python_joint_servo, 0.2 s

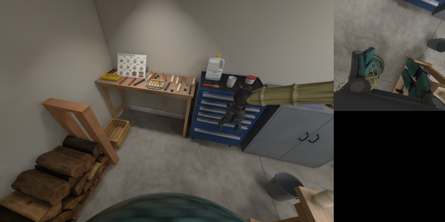R joints 139 56 25 121 102 60 -119, 607 -369 218, 0 0 -100, -25 -97 0, 80. Torso joints 792. Base. Head 0 42. Camera 133 -2 787, 74 0 -67, 0 -100 0
arm.servo_j([2.424, 0.986, 0.429, 2.111, 1.784, 1.045, -2.078])
arm.gripper.move(0.080)
torso.move(0.792)
base.move(0.000, 0.000, 0.000)
head.move(0.001, 0.734)

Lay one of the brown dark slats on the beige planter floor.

arm.servo_j([2.380, 0.863, 0.497, 2.084, 1.858, 1.011, -1.811])
